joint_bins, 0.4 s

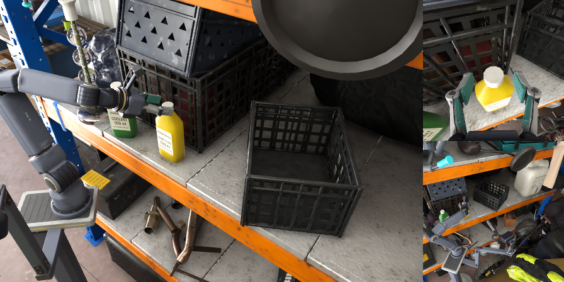R joints 39 -31 14 122 65 59 107, 446 57 1333, 78 41 -47, 47 -88 0, 66. Camera 483 -791 1911, 10 75 -65, 99 -12 1

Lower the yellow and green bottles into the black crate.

128 133 137 129 133 118 126 143
